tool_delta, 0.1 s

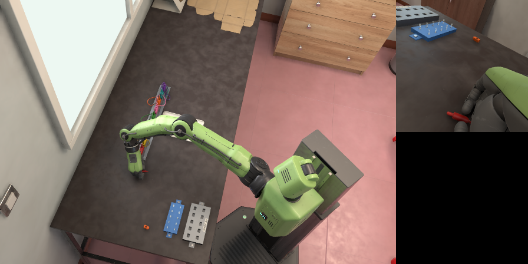R -136 1674 820, 25 97 0, 0 0 -100, 5, tips 18 32 105, 18 62 107, 7 43 74, -10 40 66. Base. Camera 1669, 6 84 53, 100 -7 0

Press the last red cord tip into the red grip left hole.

R500500502500500500495t501510496i502491496m500500497r500500497 B500500500
